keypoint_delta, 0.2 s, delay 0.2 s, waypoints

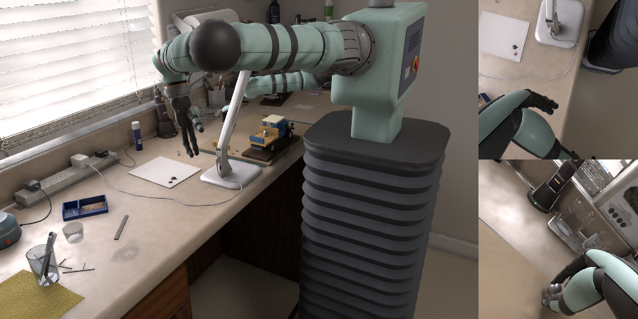R -61 585 1529, 0 100 0, -78 0 63, 6, tips 13 25 105, 13 52 106, 5 37 62. L -115 381 909, 39 57 -72, 27 -82 -50, 81, tips 13 10 103, 18 -89 104, 3 -90 105. Base. Camera 612, -2 43 90, 100 4 0

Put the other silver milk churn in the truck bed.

R501497498494500506503500497t501511496i502488495m500500497 L500500499500501501499500501 B500500500
